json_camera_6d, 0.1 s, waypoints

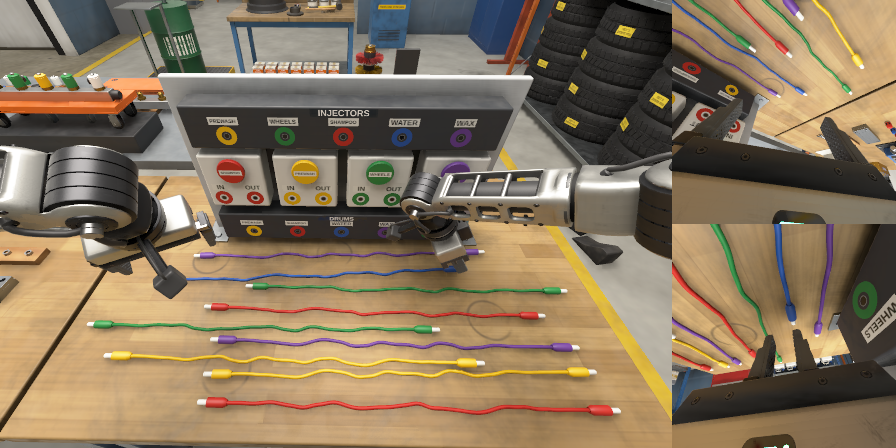R 251 75 615, 53 58 62, -4 -72 70, 25. L -252 42 453, -20 35 92, -89 33 -32, 110. Base. Head 0 46. Camera 554, 0 -70 -72
{"right": {"position": [0.251, 0.075, 0.615], "rotation": [-0.849, 0.393, 0.354, -0.041, -0.717, 0.696], "gripper": 0.025}, "left": {"position": [-0.252, 0.042, 0.453], "rotation": [0.408, 0.880, -0.243, -0.891, 0.325, -0.318], "gripper": 0.110}, "base": [0.000, 0.000, 0.000], "head": [0.000, 0.802]}

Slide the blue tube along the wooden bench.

{"right": {"position": [0.250, 0.075, 0.615], "rotation": [-0.852, 0.389, 0.352, -0.040, -0.717, 0.696], "gripper": 0.025}, "left": {"position": [-0.253, 0.042, 0.453], "rotation": [0.408, 0.880, -0.243, -0.890, 0.325, -0.318], "gripper": 0.110}, "base": [0.000, 0.000, 0.001], "head": [-0.009, 0.792]}
